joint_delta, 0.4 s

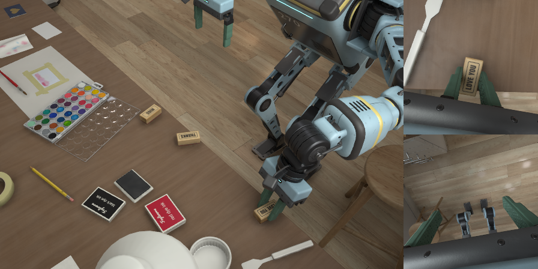R joints 152 17 -86 91 -67 100 -104, 497 -37 187, 0 0 -100, 0 -100 0, 110. L joints 134 48 -97 65 92 -70 8, 713 411 22, 32 -6 -95, -16 -99 0, 29. Torso joints 214. Camera 1155 691 820, -44 -52 -73, -76 65 0

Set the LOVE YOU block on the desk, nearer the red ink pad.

R498501499500499499499500 L527449496447509474520471 T501
